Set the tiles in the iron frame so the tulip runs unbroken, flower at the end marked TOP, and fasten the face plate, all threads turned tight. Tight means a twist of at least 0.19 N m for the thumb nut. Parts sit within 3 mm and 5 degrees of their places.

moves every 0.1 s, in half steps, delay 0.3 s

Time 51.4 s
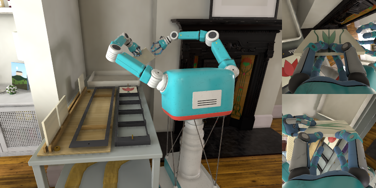C521 R528553648422560517555580475042t500473623i527500623m500528623r472500623e636522607 L496558645559563550542423548011t500510621i511500622m500486623r487500623e457542547

Lt499476482i464498465m498540458r540498459 B479502550
L501494494t499476482i464498466m498540458r540498459 B476504560
R500496496 L501494494t499476482i464498466m498540458r540498459 B474505572
R500496496 Lt499476483i464498466m498540458r540498459 B471505586
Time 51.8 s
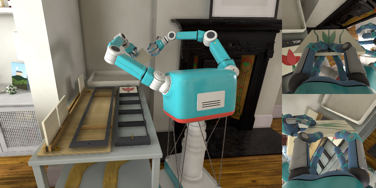C521 R520553636420560510557580480042t500473623i527500623m500528623r472500623e632522605 L489558630555563555538423551011t500510621i511500622m500486623r487500623e458542530

R499498493 L499494493t499476483i464498466m498540458r540498459 B469506597
L502496490501500498500t499476483i464498466m498540458r540498460 B467507606
R502488461504498500500 L501488463t499476483i464498466m498540458r540498459 B465506622
Lt499476483i464498466m498540458r540498458 B463508635
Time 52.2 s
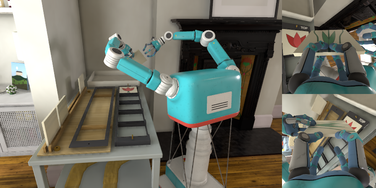C521 R510552616419559499559580488042t500473623i527500623m500528623r472500623e625522599 L480558606546563562530423556011t500510622i511500622m500486623r487500623e463543502

Lt499476483i464498466m498540458r540498458 B465508641
R491506492 Lt499476483i465498466m498540458r540498460 B471506637
Lt499476483i465498466m498540458r540498459 B471504623
L493502501501500498500t499476482i465498466m498540457r540498457 B469509605
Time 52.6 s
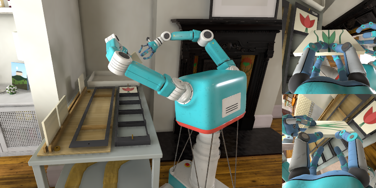C521 R500551579421559482560580502042t500473623i527500623m500528623r472500623e618520587 L473556563532563571518423561011t500510622i511500622m500486623r487500623e476543460

R466520509 L465524511t499476482i465497466m498540457r540498459 B469512596
R471522516 Lt499476482i465497466m498540457r540498459 B471509595
Lt499476483i465497466m498540457r540498457 B473510591
Lt499476483i465497466m498540457r541498457 B475514580
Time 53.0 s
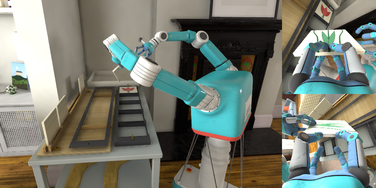C521 R492551537429560462558580518042t500473623i527500623m500528623r472500623e598523576 L470556514512563577501423563011t500511622i511500622m500486623r487500623e500543417

R493504501 L494504499t499476483i465497466m498540457r540498458 B478516576
Lt499476483i465497467m498540457r540498459 B481516572
L503496499t499476483i465497467m498540457r540498458 B484517563
Lt499476483i465497467m498540457r540498458 B487519553
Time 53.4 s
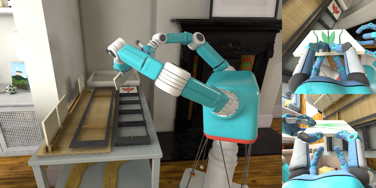C521 R494552510437560450554580527042t500473623i527500623m500528623r472500623e591525566 L476557484498563578489423563011t500511622i511500622m500486623r487500623e524544393

Lt499476483i465497467m498540457r540498458 B491521541
R496502500 L498502499t499476483i465497467m498540457r540498458
L498500499502502501500t499476483i465497467m498540457r540498458
R500500500 Lt499477484i465497467m498540457r540498458
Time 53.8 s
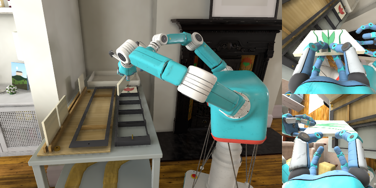C521 R496552494443560443550580534042t500473623i527500623m500528623r472500623e587525559 L482557466489563577482423561011t500511622i511500622m500486623r487500623e541544380

Lt499477484i465497467m498540457r540498458
R502498496 L503498497t499477483i465497467m498540456r540498457
Lt499477483i465497467m498540456r541498457
Lt499477483i465497467m498540456r540498457
